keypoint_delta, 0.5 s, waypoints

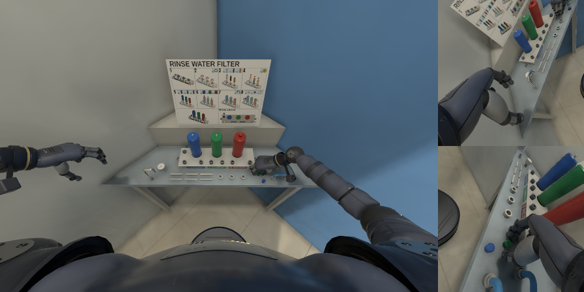R 213 720 327, 0 100 0, -98 0 18, 31, tips 15 24 124, 23 70 125, 6 70 125, -10 40 66, -22 39 59. L -442 456 224, 0 100 1, -62 0 -79, 68, tips 15 -5 124, 24 -89 126, 6 -88 125, -10 -40 66, -22 -39 60. Base. Head 0 55. Camera 738, 0 82 57, 100 0 0

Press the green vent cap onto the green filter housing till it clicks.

R500500500487500503513500498t500507500i500492500m500492500r500500499l500500500 L500500500503500503497500496i501500500m500499500r500500499l500500499 B500500500
